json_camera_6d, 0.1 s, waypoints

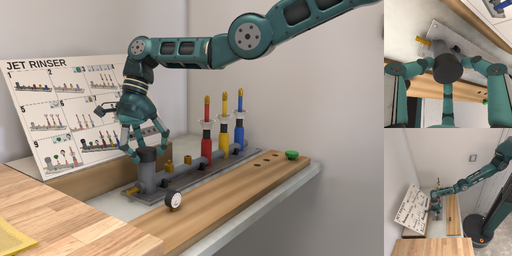R -116 58 917, 16 89 43, 59 -44 67, 53, tips 0 -36 152, 30 17 152, -30 17 152. Base. Camera 382, 0 -97 -25
{"arm": {"position": [-0.116, 0.058, 0.917], "rotation": [-0.788, -0.149, 0.598, 0.594, -0.439, 0.674], "gripper": 0.053, "thumb": [0.000, -0.036, 0.152], "index": [0.030, 0.017, 0.152], "middle": [-0.030, 0.017, 0.152]}, "base": [0.000, 0.000, 0.000]}

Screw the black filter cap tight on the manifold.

{"arm": {"position": [-0.115, 0.058, 0.917], "rotation": [-0.966, -0.069, 0.250, 0.251, -0.484, 0.838], "gripper": 0.060, "thumb": [0.000, -0.040, 0.152], "index": [0.035, 0.020, 0.152], "middle": [-0.035, 0.020, 0.152]}, "base": [0.000, 0.000, 0.000]}
